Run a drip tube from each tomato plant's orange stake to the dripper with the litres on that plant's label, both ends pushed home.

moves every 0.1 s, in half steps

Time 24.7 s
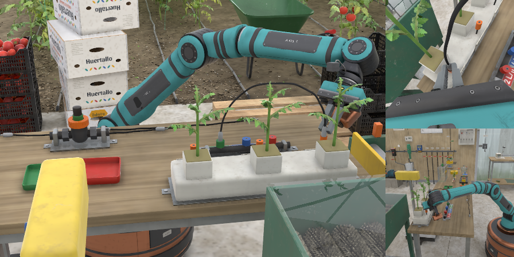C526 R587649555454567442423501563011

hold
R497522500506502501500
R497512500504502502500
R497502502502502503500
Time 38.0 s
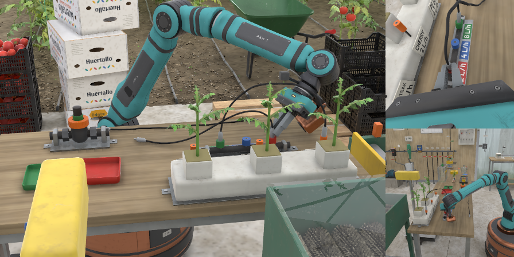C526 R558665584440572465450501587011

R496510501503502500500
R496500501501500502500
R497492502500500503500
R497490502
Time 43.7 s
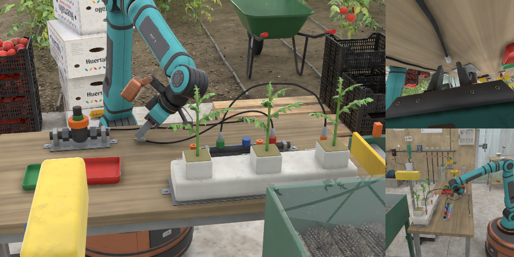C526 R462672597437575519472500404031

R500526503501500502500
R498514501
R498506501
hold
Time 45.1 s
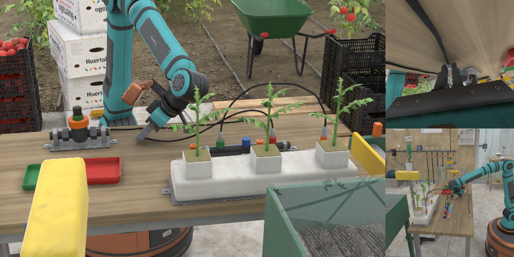C526 R463673596438576518472500404011

R534462479486498475500
R551464468481498462500
R571472458475498448500
R585478447471498439500
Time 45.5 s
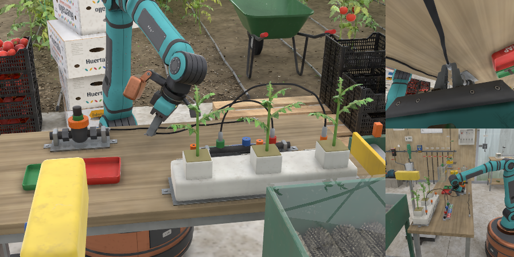C526 R472668591456590508473495404011

R595480439468498436500
R601478434471500436500
R607472432475500441500
R610466427481500446500
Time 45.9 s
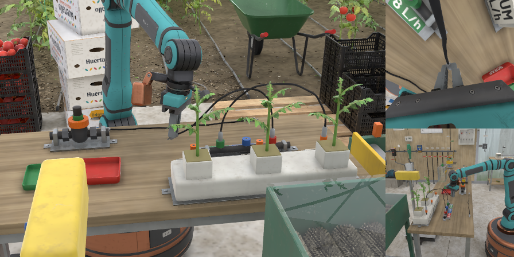C526 R492664578494599491470490405011

R612464426486498453500
R614462424490498455500
R614458424491498456500
R614452424492498453500
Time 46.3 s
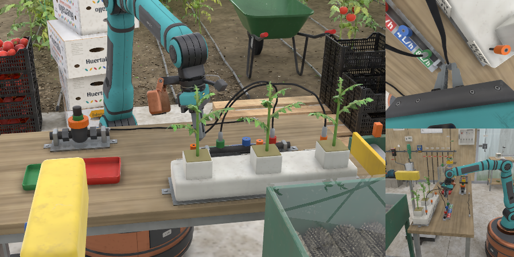C526 R509658566516598487469493405011

R612444429492498451500
R610436433490498447500
R608424437487498441500
R605416439486498440500
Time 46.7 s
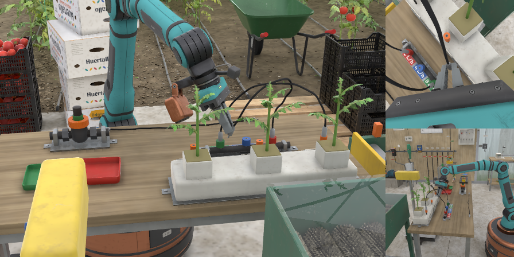C526 R529647554546587482469497405011

R594420445487498441500
R582434452488498449500
R563458464491498459500
R543480477492498471500
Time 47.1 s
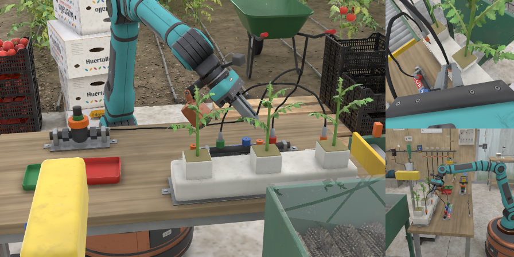C526 R542638546568570478470500405011

R524500489
R510508497498500491500
R501506502
hold
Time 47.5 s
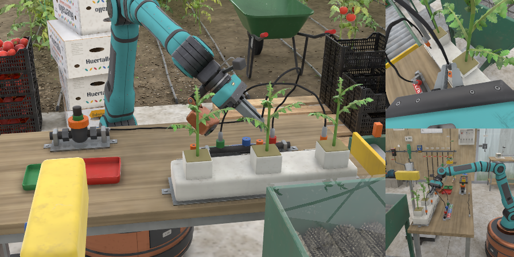C526 R544639545572566477470500405011

hold
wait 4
R498502507
R499510511
R498516517499500498500
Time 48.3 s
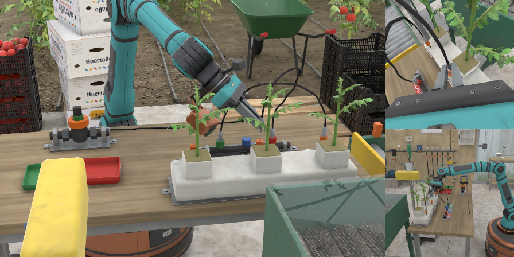C526 R544640546572566477470500405011

R498520517
R497522512
R498522507
R498520504
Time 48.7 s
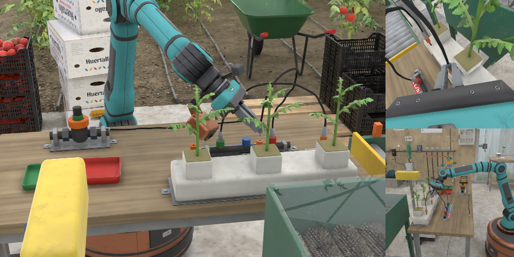C526 R544644547572565477470500405011

R498514504
R498512504
R500514503501500502500
R498516501
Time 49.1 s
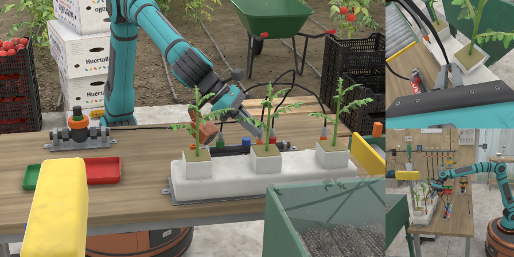C526 R544647548572565477470500405011

R500520503501500504500
R501524502
R501530502502500506500
R501534502503500508500
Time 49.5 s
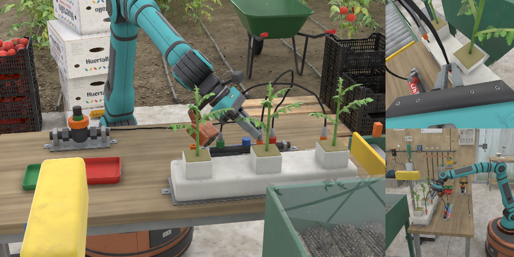C526 R544648548572565476469499405011

R503538500
R503538500505498509500
R503528500
R501520502504498505500
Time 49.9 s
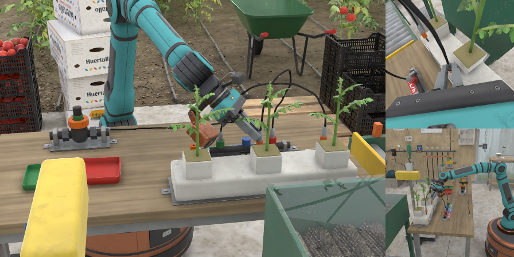C526 R544649548571566476469499405011

R501510502504500502500
R500500503503500500500
R498492501500500500500
hold
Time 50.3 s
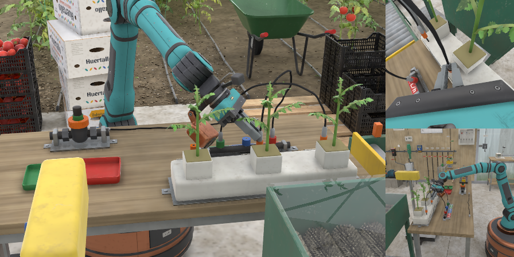C526 R544649548572566477469500405011

R500490503499500498500
hold
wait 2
R498494501499500498512
R497496502
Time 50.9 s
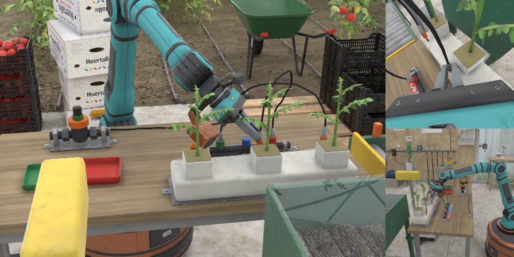C526 R544649548572566477470500405021

R492492503
R485488507
R471476515496496501500
R457468526491492505500
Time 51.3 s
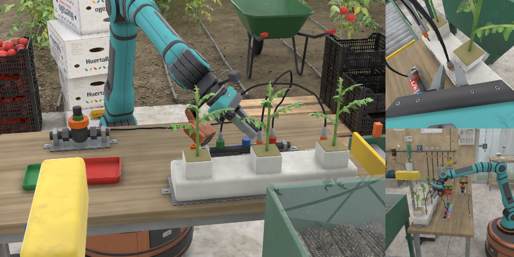C526 R541647549572566477471499404023

R440464544480480513500
R427466562468468520509
R417470582455452530500
R411476597445442537500
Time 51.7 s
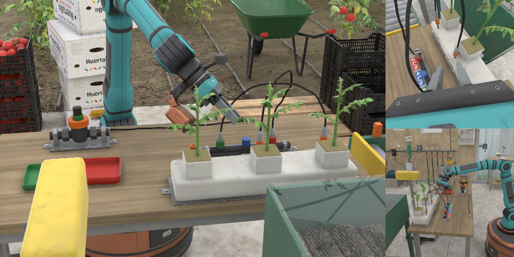C526 R529642560568570478492476403032

R413482606439432542500
R419488608439428542500
R443500610441426541500
R471514609442426540500
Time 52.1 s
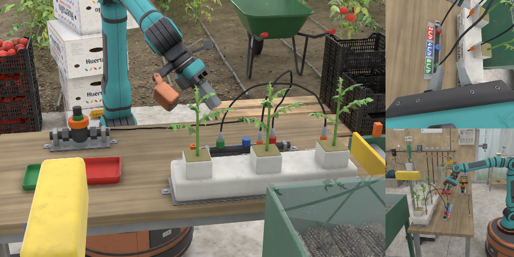C526 R517641578559577478540448425032

R507530611444428536500
R535544610446428532500
R553554611448428530500
R563558611449428529500
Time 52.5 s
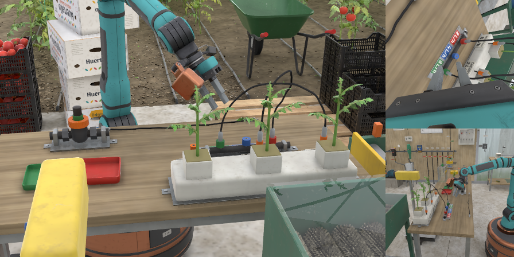C526 R524650599553581476578442475032

R566560611449426529500
R567558612451426528500
R566560611452426530500
R567558610454426528500
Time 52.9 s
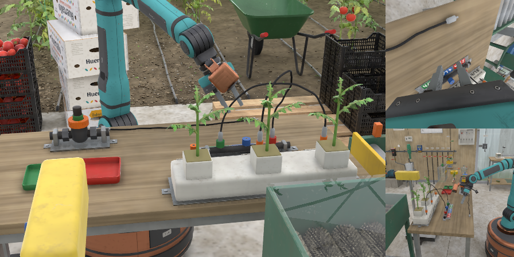C526 R535660616550583474586455522032

R565554604455426527500
R561546595458424525500
R547530577463420518500
R535512559470418511500
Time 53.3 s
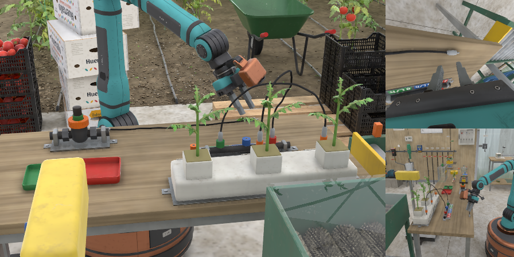C526 R545668631549584477570478568032

R521492534476416501500
R513476517481418495500
R508466507482416486500
R506462501480416480500
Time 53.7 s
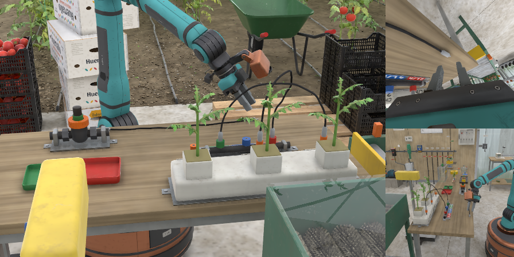C526 R547665634559580493528487595032

R503470500480422478500
R503480500479432476500
R501498502482448481500
R501510502486466485500
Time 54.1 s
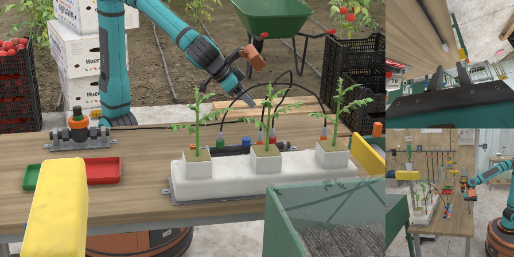C526 R548663634569572509489498599032

R500518503493480491500
R498520501
R498514501
hold
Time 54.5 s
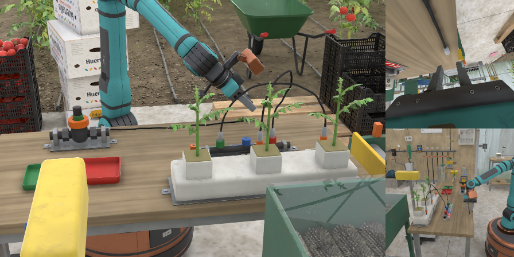C526 R548666634570570512483500599032

hold
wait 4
R497504502
R497514502
R497528502
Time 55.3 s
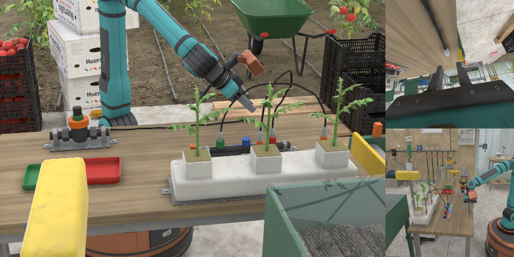C526 R548667634570570512483500599032

R497538500
R497540500
R497534500
R497524502
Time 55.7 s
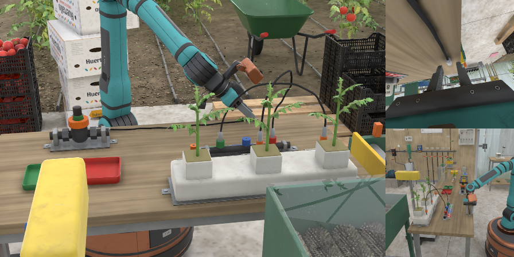C526 R548674634570570512483500599032

R498514501
hold
hold
hold
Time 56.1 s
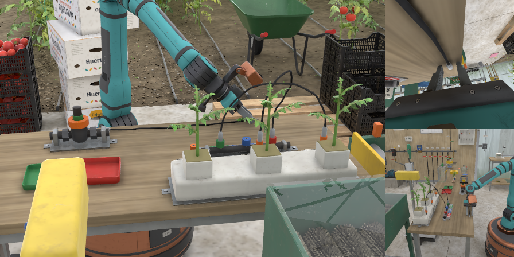C526 R548676634570570512483500599032

R498498504500500500468
hold
hold
R498496501
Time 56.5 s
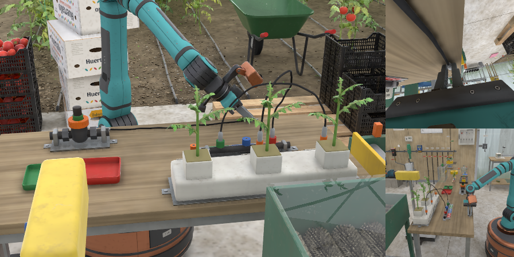C526 R548676634570570512483500599010

hold
hold
R498490501
R500482503
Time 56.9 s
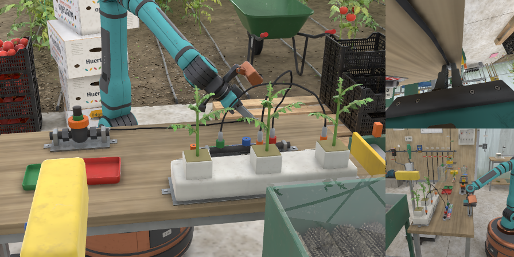C526 R548675634570570512483500599009

R504470502494500502500
R511462501488498507500
R526460500474492515500
R540464499463488524500
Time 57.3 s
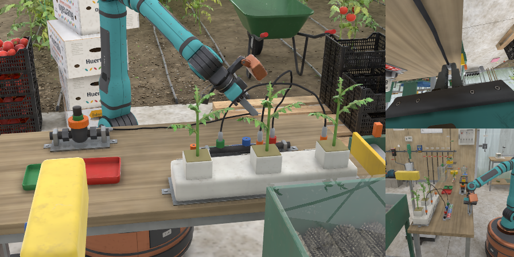C526 R551670634566575507480508598009

R554472498450482534500
R558480496442478540500
R542486485439476545500
R516488472438474548500
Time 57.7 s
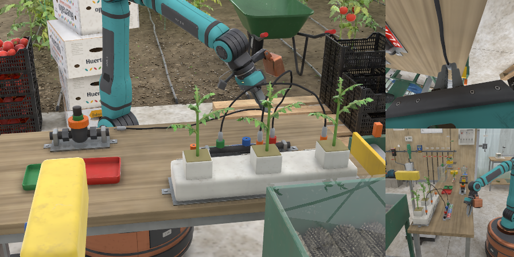C526 R559667632546588487463533587010

R476488453440472549500
R444486435442472553500
R424482415446470555500
R421474402449468558500
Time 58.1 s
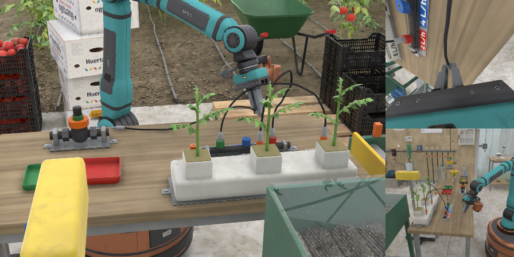C526 R551665620523590462437543565010

R430464390454466558500
R444454382458464560500
R454446376462464562500
R462442375466466564500
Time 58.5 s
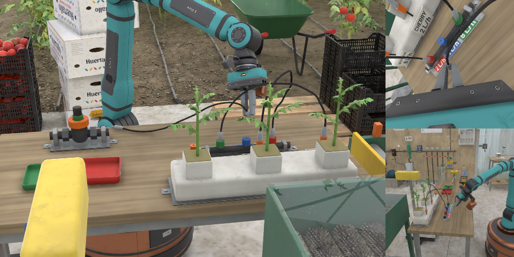C526 R542658600503583444412529539010

R466450385471470560500
R470460399476474554500
R476480423482480542500
R482496448488488530500
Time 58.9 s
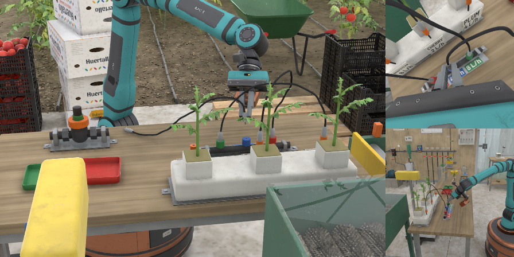C526 R538652583489573433403505522011

R489508473493494518500
R494510489
R496508498
hold
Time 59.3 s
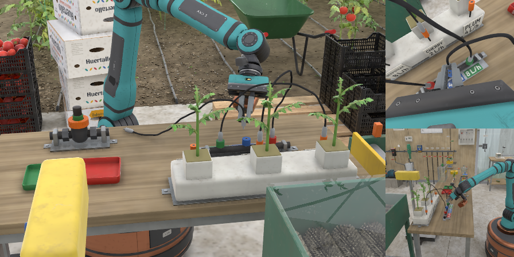C526 R537654581486571431402500520011

hold
hold
hold
hold
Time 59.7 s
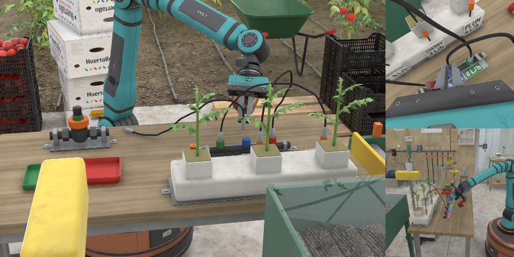C526 R537654581486571431402500520011

hold
R502502503
R508510504498500501500
R511518504
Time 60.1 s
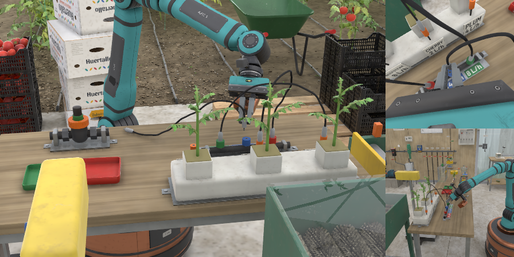C526 R538656581485571431402500520011

R511522504
R506520505
R504520505
R501516504
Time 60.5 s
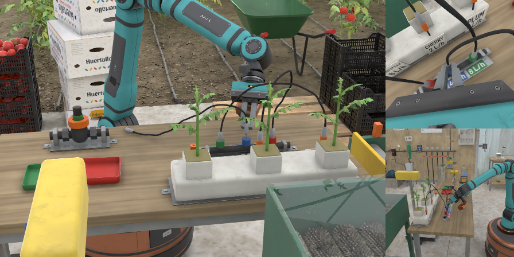C526 R539660581485571431402500520011

R500514503
R500514503
R498514501
R498516501502500499500
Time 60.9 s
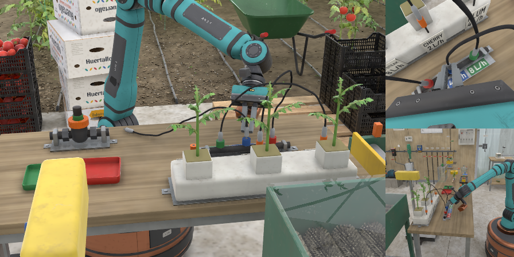C526 R539662581485570430402500520011

R497520500504500499500
R497526500
R497530500507500499500
R497534500
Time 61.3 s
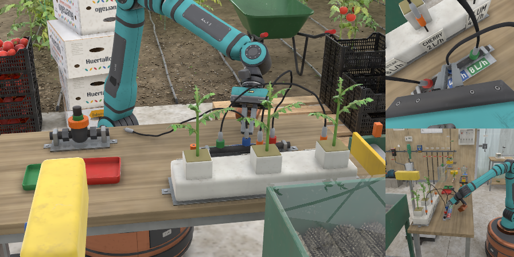C526 R539664581486571431402501520011

R499538498509500498500
R499536498
R497530500
R497522500506500501500
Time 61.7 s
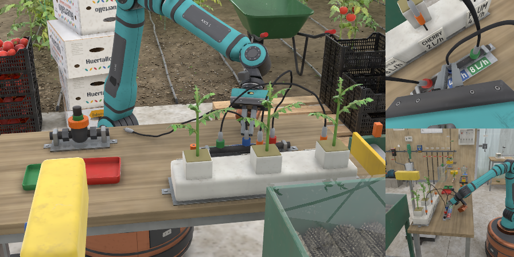C526 R539665581487571431402501520011

R497512500504500502500
R498502501501500502500
R497494502
R497492502500500500500
hold
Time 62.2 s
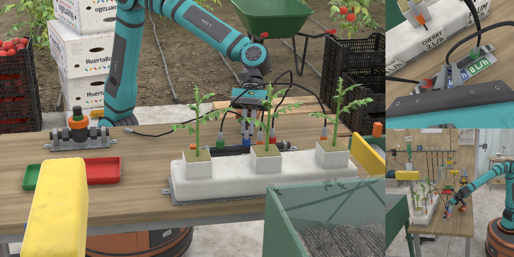C526 R539665581486571431402500520011

hold
R497494502498500501512
R498496504
R499492508
R501488514
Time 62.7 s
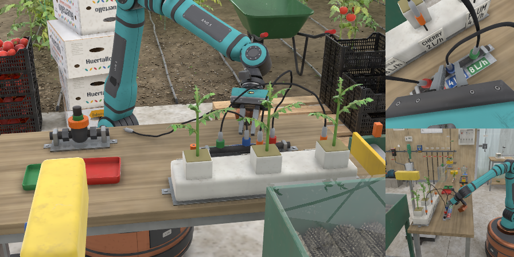C526 R539664581486570430402500520023

R503478523499504496500
R505470532500510490500
R506470534500522477500
R505474532499536463509
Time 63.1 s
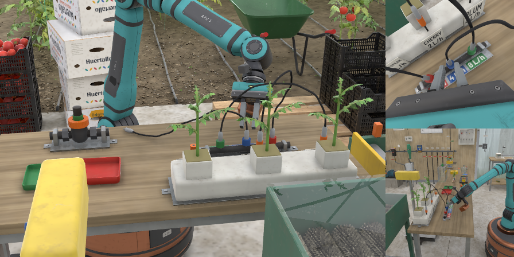C526 R540660586486571431403505525023

R505486526498552448500
R505494519498564438500
R504500515498572433500
R503502513499576430500
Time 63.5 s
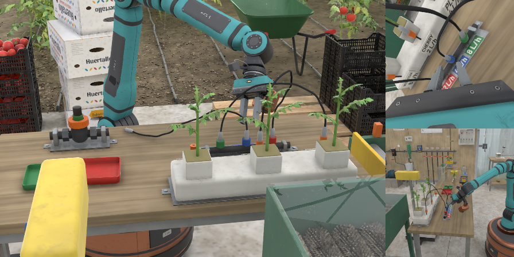C526 R541659589487575435425535556032

R503504513499578430500
R503504513499580430500
R503504513500582432500
R503504513500582434500
